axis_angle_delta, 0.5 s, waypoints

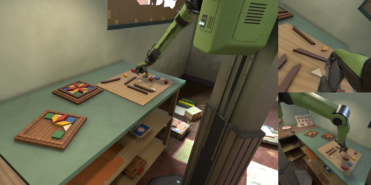R 149 -648 49, -3 3 -100, 53 -85 -4, 25, tips 16 19 106, 16 75 108, 6 43 74, -10 40 66. Base. Camera 476 550 572, -23 -85 -47, -97 21 9

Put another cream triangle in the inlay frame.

position: 1.1 0.4 -1.8; rotation: -0.33 -0.52 0.79 3.1; gripper: 2.2; thumb: 0.1 0.0 0.0; index: 0.0 -0.4 -0.1; middle: 0.0 0.0 0.0; ring: 0.0 0.0 0.1
base: 0.0 0.0 0.0
